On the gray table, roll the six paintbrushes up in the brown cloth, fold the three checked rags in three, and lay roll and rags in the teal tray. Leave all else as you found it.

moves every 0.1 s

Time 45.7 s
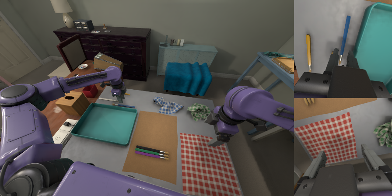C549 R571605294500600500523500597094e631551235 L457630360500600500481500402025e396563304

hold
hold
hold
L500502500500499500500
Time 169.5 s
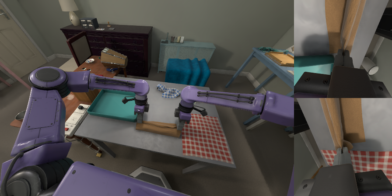C549 R548634311494594465517535592004e606548275 L491634322494593465482464408005e420553315

R502505508495500501500 L502505508496500501500
R502505508495500501500 L502505508496500501500
R502506507496500501500 L502506508496500501500
R502506507496500500500 L502506507496500501500
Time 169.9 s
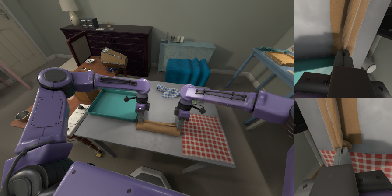C549 R549636314493591460517541590004e603551277 L492636325492591460483459410005e423555317

R502507506496500500500 L501507506496500501500
R501507506496500501500 L501508505496500500500
R501507505496500501500 L501507505496500500500
R501506504 L501506504497500500500
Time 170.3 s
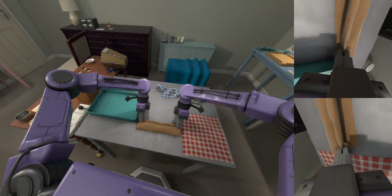C549 R549638316492589456517545588004e601554280 L492638327492589456483455412005e426557318

R501505503498500500500 L501505503498500501500
L500504502498500501500
R500502501499500500500
hold
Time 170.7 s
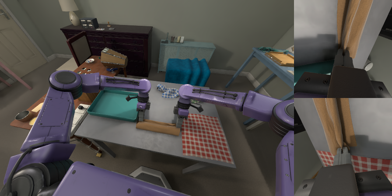C549 R549639317492589454517546587004e600555281 L492639327491588454483453413005e427559319

hold
hold
R501500501
R501500501499500500500 L501500501
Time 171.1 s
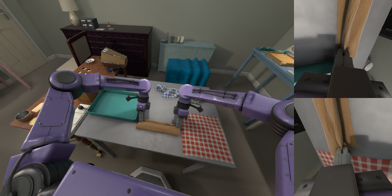C549 R549639317492588454517547587004e600555281 L492639327491588454483453413005e427559319

R501501502 L501501502
R501502503499499501500 L501502502499499500500
R502502505499499501500 L500502503498499500500
R502502505498499501500 L500503503
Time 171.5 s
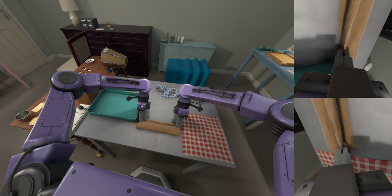C549 R550640318491588453515548586004e599556282 L493640328492588452484452414005e428559319

R501502505 L501503503498499501500
R501502504498499500500 L501502503
R501502504 L501501502
L500501502
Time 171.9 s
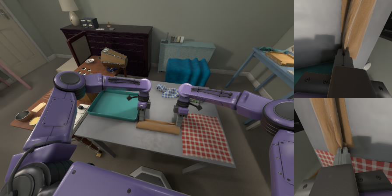C549 R550641319492587451515550585004e597558283 L493641329491587451485450414005e430560319

hold
hold
hold
R501500500500500500509 L500500500500500500506
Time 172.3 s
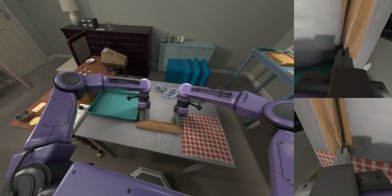C549 R550641320492587451515550585004e597558283 L493641330491587451485450414006e430560320

R501500501500500500510 L500500500499500500510
R501499501500500500504 L500499501499500500503
R500499501
R500497502500500500508 L501497502500500500507
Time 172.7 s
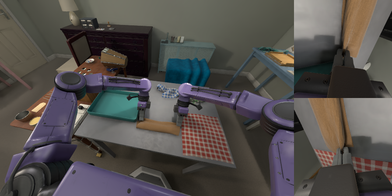C549 R551641320492587451515550585006e597558283 L493641330491586450485450415008e430560320

R500495503501500500513 L501495503501500500512
R501489506502500500500 L502490506502499500500
R501485508503500500504 L502485508504499499504
R501481509505500499500 L502481508506500499500e496491498
